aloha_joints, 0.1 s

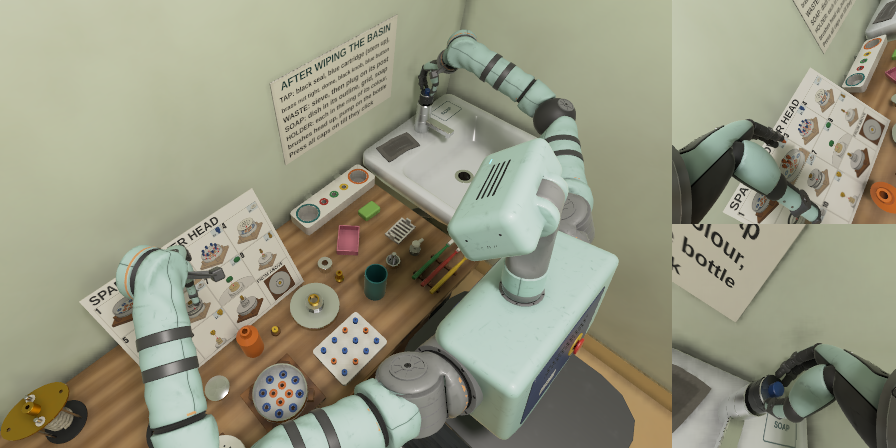R joints 79 80 -48 68 96 -84 52, 647 -497 224, 0 0 -100, 94 -34 0, 26, tips 13 20 104, 20 61 105, 6 58 105. L joints 73 99 -33 99 130 -90 32, 519 381 314, 0 0 -100, -94 34 0, 81, tips 13 10 103, 18 -89 104, 3 -90 105. Torso joints 166. Base. Camera 46 420 968, 46 -39 -80, -69 -73 -4
[1.275, 1.724, -0.568, 1.723, 2.263, -1.566, 0.565, 1.00, 0.013, 0.010, 0.103, 0.018, -0.089, 0.104, 0.003, -0.090, 0.105, 1.387, 1.393, -0.830, 1.192, 1.683, -1.470, 0.914, 0.33, 0.013, 0.020, 0.104, 0.020, 0.061, 0.105, 0.006, 0.058, 0.105, 0.166, 0.000, 0.000, 0.000]

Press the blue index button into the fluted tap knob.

[1.276, 1.724, -0.568, 1.723, 2.263, -1.566, 0.566, 1.00, 0.013, 0.010, 0.103, 0.018, -0.089, 0.104, 0.003, -0.090, 0.105, 1.388, 1.394, -0.830, 1.192, 1.684, -1.472, 0.914, 0.32, 0.013, 0.020, 0.104, 0.020, 0.059, 0.105, 0.006, 0.059, 0.105, 0.166, 0.000, 0.000, 0.000]
